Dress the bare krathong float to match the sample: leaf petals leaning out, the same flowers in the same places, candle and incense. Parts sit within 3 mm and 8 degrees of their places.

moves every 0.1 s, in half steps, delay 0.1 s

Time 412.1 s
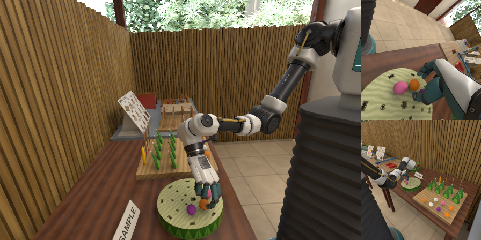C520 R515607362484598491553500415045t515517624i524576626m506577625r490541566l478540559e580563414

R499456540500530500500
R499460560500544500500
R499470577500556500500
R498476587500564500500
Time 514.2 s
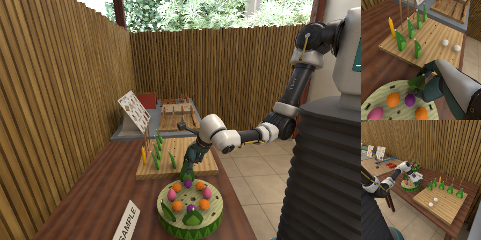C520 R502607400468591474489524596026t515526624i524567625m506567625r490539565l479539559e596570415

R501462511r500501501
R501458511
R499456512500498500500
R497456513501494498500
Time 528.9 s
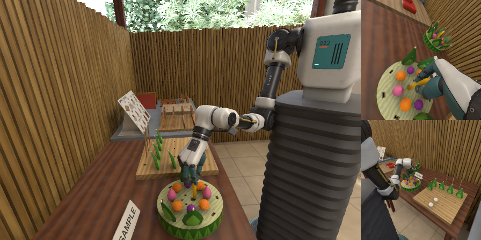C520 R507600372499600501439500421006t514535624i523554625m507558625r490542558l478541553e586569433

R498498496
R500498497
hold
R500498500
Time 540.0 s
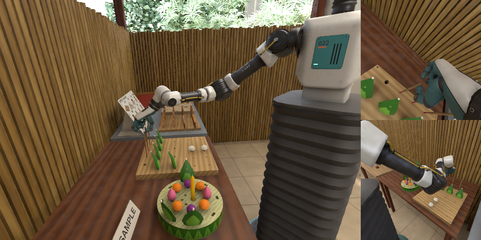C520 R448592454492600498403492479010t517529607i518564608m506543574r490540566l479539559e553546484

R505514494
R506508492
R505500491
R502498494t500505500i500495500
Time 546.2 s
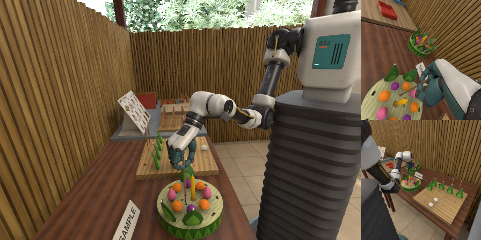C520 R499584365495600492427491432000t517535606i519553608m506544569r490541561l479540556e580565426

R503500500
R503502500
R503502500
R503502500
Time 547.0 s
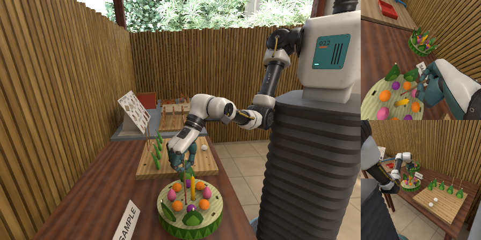C520 R499586365495600492427491432000t517535606i519553608m506544569r490541561l479540556e581565427

R503498502
R502502504497500500500
R502506507494500498500
R501506508
R501506506495500496500
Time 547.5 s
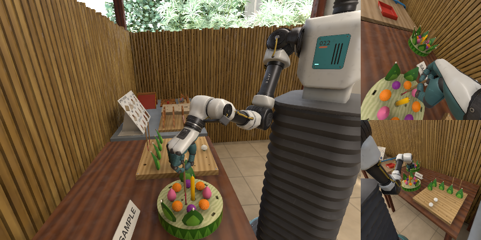C520 R498588366496599489427490432000t517535606i519553608m506544569r490541561l479540556e581566429

R500506503
R500508503
R502508501
R503506500
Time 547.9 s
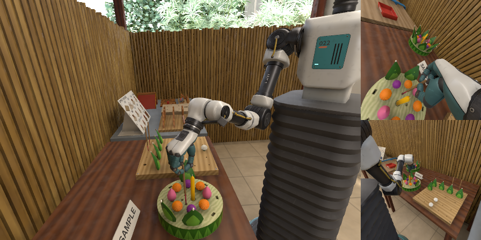C520 R498590367498599488427490432000t517535606i519553608m506543569r490541561l479540556e580566431

R503502500
R503502500
hold
R504500501
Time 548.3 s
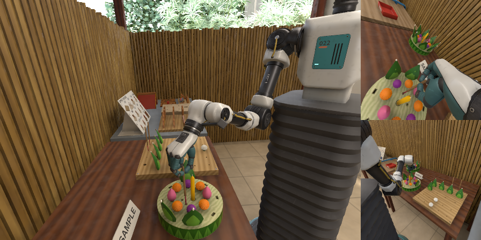C520 R498591367498599488427490432000t517535606i519553608m506544569r490541561l479540556e580566431

hold
R503496500
hold
hold
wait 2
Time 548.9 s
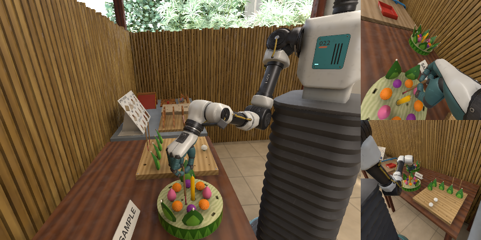C520 R498591367498599488427490432000t517535606i519553608m506544569r490541561l479540556e581566431

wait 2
R508498496t501501500i500498499
R512498491i500499499
R512498491m500500501
R508498493r500500501
Rt500501500i500499500r500500501
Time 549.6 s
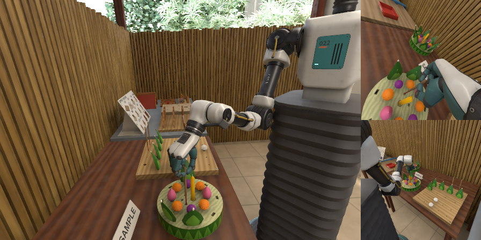C520 R500591366498599488427490432000t518535607i519553608m506543569r490541561l479540556e582566430

R503498500t500499500i500501500m500500499r500500499
Rt500497500i500503500m500500499r500500499
Rt500494501i500505500
Rt500496500
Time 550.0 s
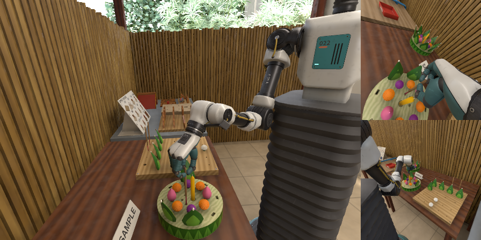C520 R500591365498599488427490432001t518533607i519555608m506544569r490541561l479540556e582566430

Rt499500500i499505500m500500502r500500502l500500501
Rm500500504l500500502
Rm500500505r500500504
R503490500t500501500m500500502r500500502l500500502
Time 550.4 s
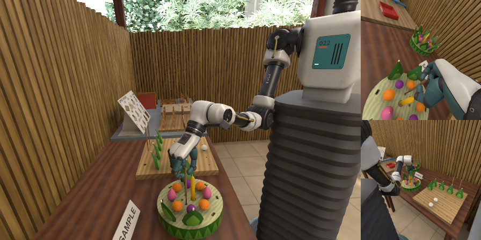C520 R500591365498599488427490432005t517532607i518561608m506543571r490541563l478540557e582566430

R503484500t500498500i499503500m500500502r500500502
R503472500
R502462501497502500500i500503500r500500501l500499501
R497454510499504502500l501499501
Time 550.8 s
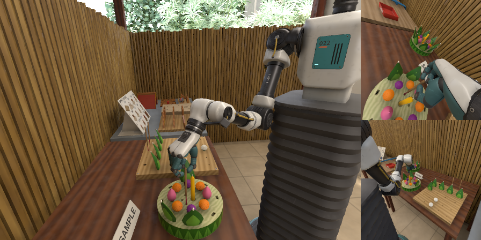C520 R500588365498599488427490433008t517531607i518563608m506543574r490541565l478540558e581566429

R492450524500506500500t500499500
R479452547503514500500
R467458573502520501500
R455468594502526501500
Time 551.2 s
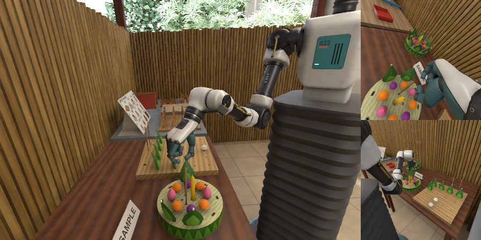C520 R496578373496599488422490439009t517530607i518564608m506543574r491541566l479539559e576566435

R450476608503530500500
R447482611503532500500
R446486615502534501500
R446490613502534501500
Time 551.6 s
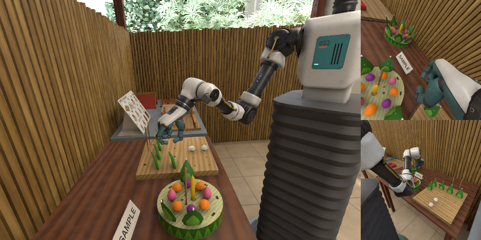C520 R485574396494599490410490457009t517530607i518564608m506543574r491541566l479539559e567564455

R445494614504534501500
R445496614504532501500
R445498614503532500500
R444500616502534501500
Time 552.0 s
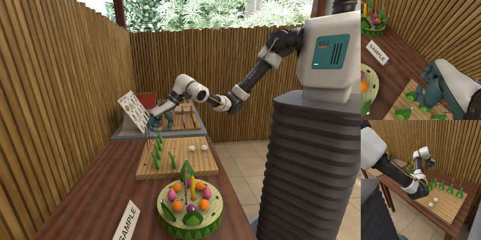C520 R472574421492599494402491480009t517530607i518564608m506543574r491541566l479539559e560555476

R445502614504534501500
R446506613504534501500
R445508611503532500500
R448512607503530500500
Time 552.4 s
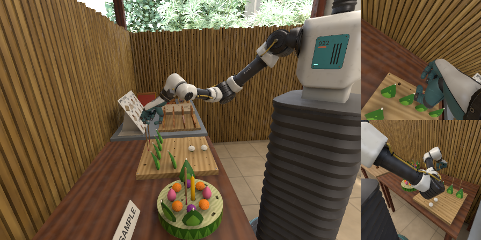C520 R460575446491600498401491505009t517530607i518564608m506543574r491541566l479539559e556545489

R451514599502530501500
R461520583502526501500
R470524565503520500500
R479526544503512500500
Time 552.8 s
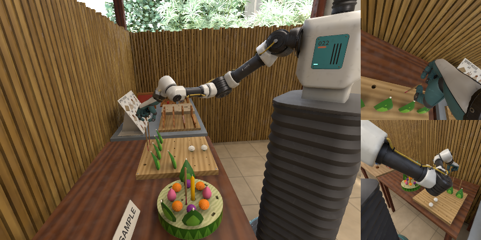C520 R450580466492600500403492525009t517530607i518564608m506543574r491541566l479539559e553542490

R488526526502508501500
R496522512
R500514503502502501500
hold
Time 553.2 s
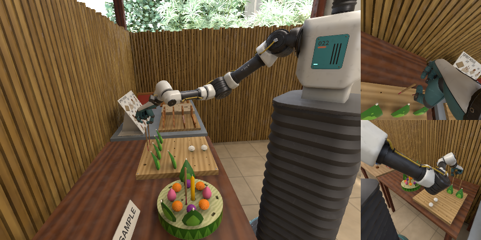C520 R447586472492600502405492530009t517530607i518564608m506543574r491541566l479539559e553543488

R504498498
hold
hold
R503502500
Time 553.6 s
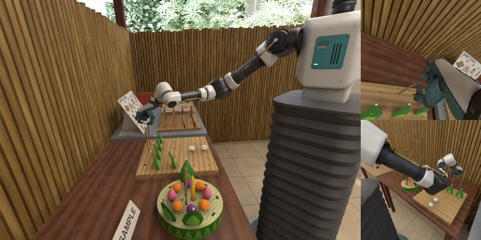C520 R447586471492600502405491530009t517530607i518564608m506543574r491541566l479539559e553543488

R503510500
R503522502
R503528502
R503528500
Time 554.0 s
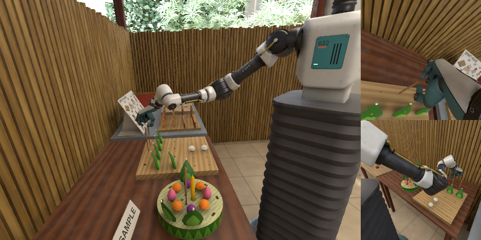C520 R448591472492600502405491530009t517530607i518564608m506543574r491541566l479539559e554545486

R501524496
R500516493
R502506491
R502500491
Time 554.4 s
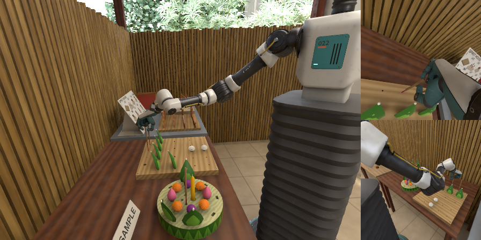C520 R447595471492600502405491530009t517530607i518564608m506543574r491541566l479539559e554547483

Rt500505500i500495500
R501496498
Ri500495500
Ri501495500
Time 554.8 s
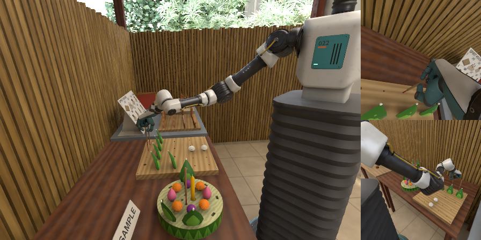C520 R447595470492600502405491530003t517534607i518560608m506543574r491541566l479539559e554547482

Ri501495500
Rt500501500i501495500
Rt500502500i500495500
Rt500503499i500495499
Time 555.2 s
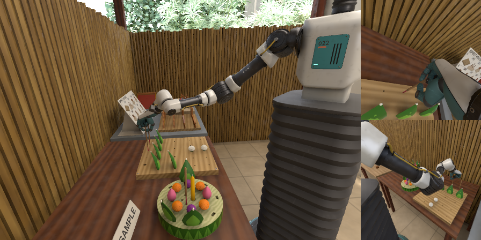C520 R447595470492600502405491530000t517535607i519555609m506543574r491541566l479539559e554547482

Rt500500499i500498499
Rt501501498i501498498m500500498r500500498l500500498
Rt501503498i501497498m500500497r499500497
R503496500m500500497l500500497
R503490500t500503499m500500497r500500497
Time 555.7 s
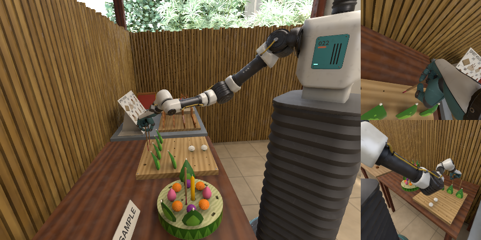C520 R447595470492600502405491530000t518535606i519553608m507543572r490541564l479539558e554547482

R503484500
R503474500
R503464500m500500499r500501499l500501499
R504452498500498500500
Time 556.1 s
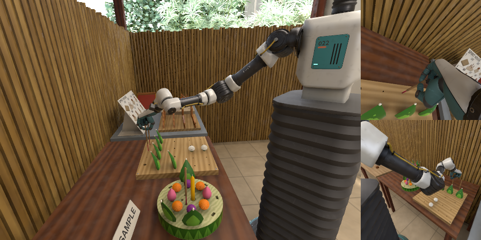C520 R447592471491600502405491530000t517535606i519553608m507543569r490540561l479539556e553546484

R508442496
R518432486500496500500
R530422475500494500500
R547420458500490500500
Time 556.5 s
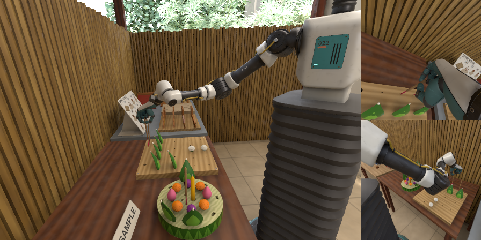C520 R449580469491600502404491528000t517535606i519553608m507543569r490541561l478540555e553540492

R564424440498486499500
R576436425500482497500
R582450414500478497500
R579466404498476499500
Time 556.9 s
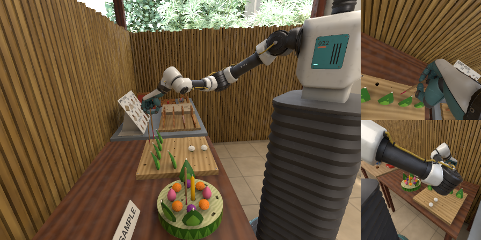C520 R463565455491600501402491517000t517535606i519553608m507543569r490541561l478540555e554534501

R575474399498478499500
R570482393498478499500
R565490389498476499500
R559496384498476499500
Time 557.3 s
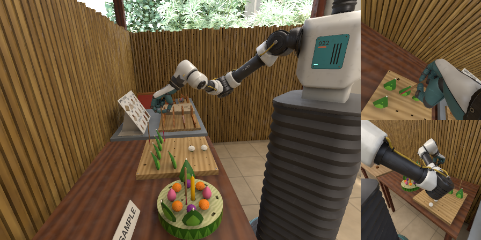C520 R478561434491600499400491500000t517535606i519553608m507543569r490541561l478540555e559551484

R553502382500476500500
R547508380500476500500
R540514379500476500500
R533520382498478499500
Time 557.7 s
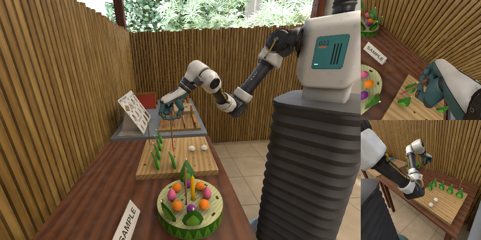C520 R489562409491600497402491483000t517535606i519553608m507543569r490541561l478540555e569564451

R528526382497478500500
R521534390499480502500
R516540401499482502500
R511544420499486502500
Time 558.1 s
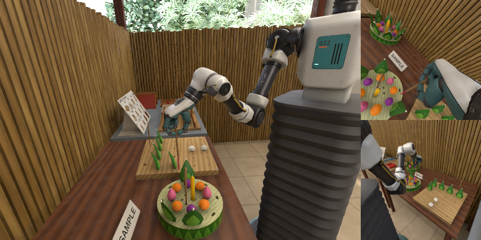C520 R493569384492600495406491468000t517535606i519553608m507543569r490541561l478540555e578565429

R508546440497490500500
R505544464498494499500
R503538482
R503526492499498502500
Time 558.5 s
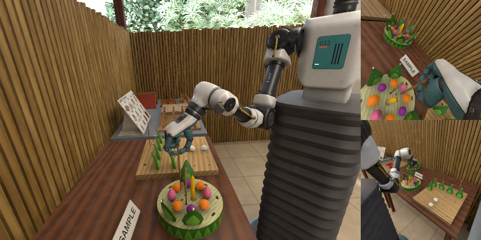C520 R494579373493600494408491462000t517535606i519553608m507543569r490541561l478540555e581564425

R502514497
R503504500
hold
hold
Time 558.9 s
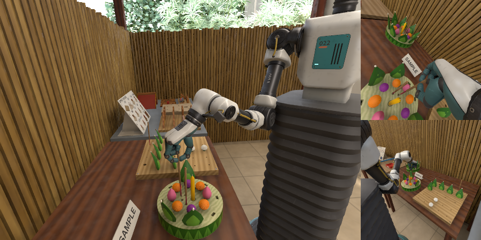C520 R494582372493600494408491461000t517535606i519553608m507543569r490541561l478540555e582565426

hold
R507504498
R508510496
R507510498
R503504500
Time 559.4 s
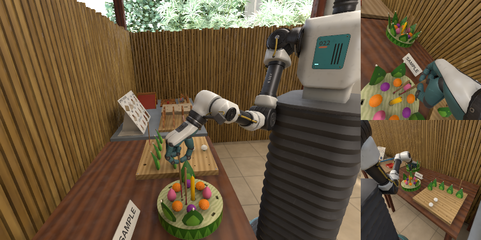C520 R495584372493600493408491461000t517535606i519553608m507543569r490541561l478540555e583565426

R503502500
R503502500
R503502500
R503502500
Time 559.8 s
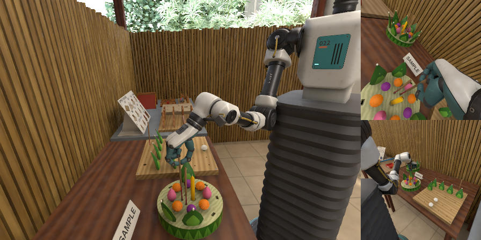C520 R495586372493600493408491461000t517535606i519553608m507543569r490541561l478540555e584566426

hold
hold
hold
R502498501
R500502503498500499500
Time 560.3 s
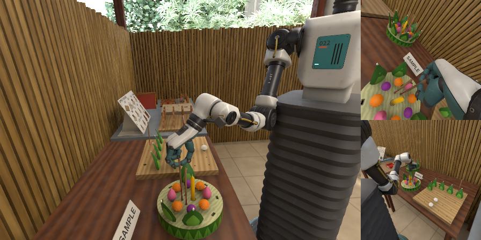C520 R495586372492599493408491461000t517535606i519553608m507543569r490541561l478540555e584566426

R500506503498500496500
R500506503
R500506503497500498500
R502506501
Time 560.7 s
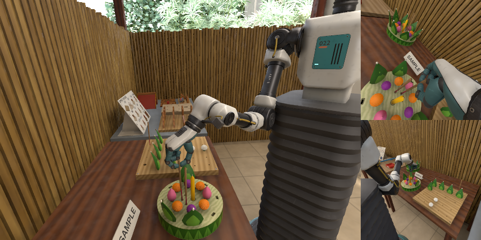C520 R494588372495600492408492461000t517535606i519553608m507543569r490541561l478540555e583566428

R502506501
R503506500
R503506500
R503504500
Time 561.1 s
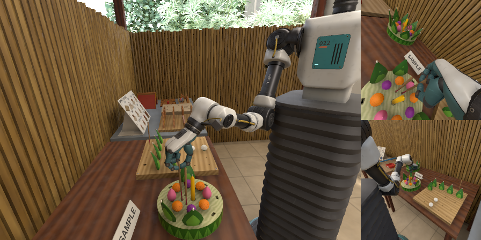C520 R494590373495600491408492461000t517535606i519553608m507543569r490541561l478540555e583566428

R503502500
R503500500
R503500500
hold
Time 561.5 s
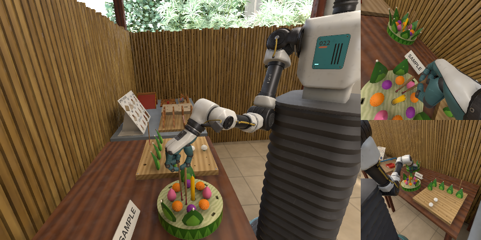C520 R494591372495599491408492461000t517536606i519553608m507543569r490541561l478540555e583566428

hold
R503496500
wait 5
R507498498t501502500
R512498494t501501500i500498499
R512498494m500500501r500500501l501500501
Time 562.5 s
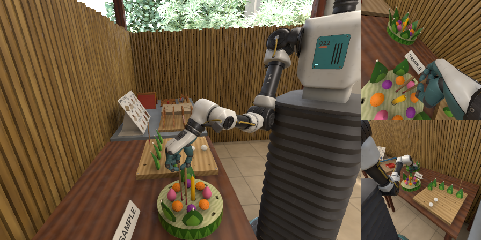C520 R495591372495599491408492461000t518535606i519553608m507543569r490541561l478540555e584566428

R509500495t500501500i500499500l500500501
Rm500500501
Rt500499500i500501500m500500499r500500499l500500499
Rt500497500i500503500m500500499l500500499
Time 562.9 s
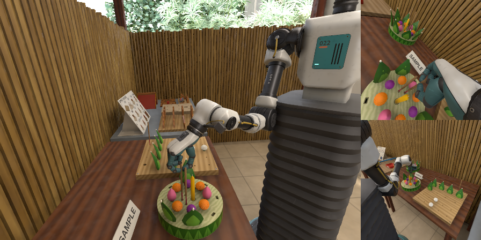C520 R496591371495599491408492461000t518535607i519553608m507543570r490541562l478540556e585567427

Rt500495501i500505499
Rt500496500i500504500
Rt500500499i499505500m500500502r500500502l500500502
Rt500502499m500500504l501499503
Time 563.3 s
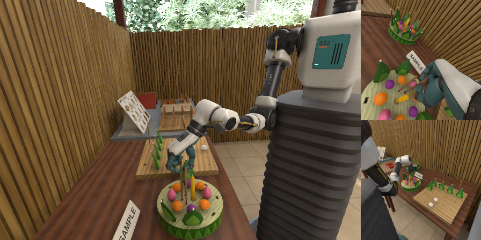C520 R496592371495600491408492461005t518531607i519558608m507543569r490541561l478540555e585567427

R503494500t500502500m500500504r500500503
R503490500m500500503l501499502
R503484500t500497500i499503500r500500502l500500502
R503472500
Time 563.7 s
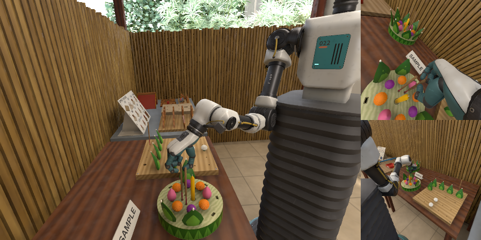C520 R496591371495600491408492461005t518533606i518561608m507543573r490541564l479539558e585566427

R502462501m500500501r500500502l500500501
R498456509500502500500r500499501
R493452522500504500500i500501500
R483454545500508500500
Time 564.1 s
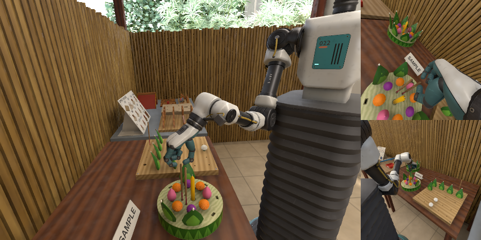C520 R495583373495599491408492462009t518530606i518564608m507543574r490541566l479539560e582566427

R473458568502512501500
R463468590503516500500
R459476605503518500500
R455482614502518501500
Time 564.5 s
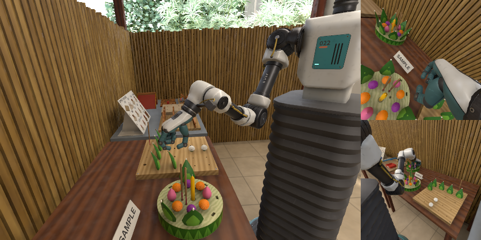C520 R488576389494600493404492471009t518530606i518565608m507543574r490540566l479539560e573566441

R454484616502520501500
R454488616502520501500
R455490614502520501500
R454494616503520500500
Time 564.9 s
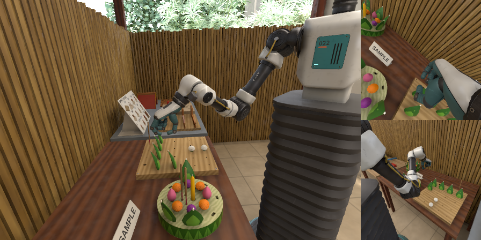C520 R478574414493600495401492485009t518530606i518565608m507543574r490540566l479539560e564560467

R452496615503520500500
R452498615502520501500
R454500616502520501500
R455502614502520501500
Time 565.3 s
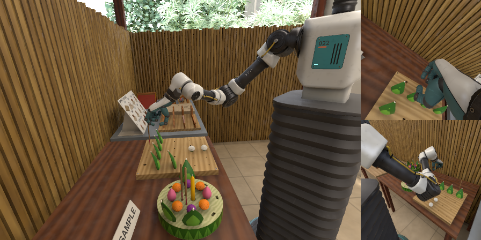C520 R467574439492600497400492500009t518530606i518565608m507543574r490540566l479539560e558546491

R453502613503520500500
R452504615503520500500
R453508610502520501500
R457512605502520501500
